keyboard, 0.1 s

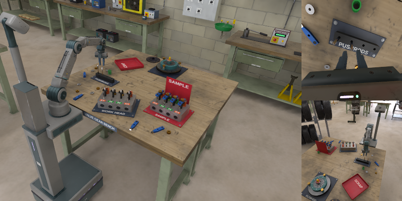R -409 919 1981, 0 100 -1, 99 0 -16, 24. Base. Camera 2050, 3 55 83, 100 -6 0

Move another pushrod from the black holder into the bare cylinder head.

> f6
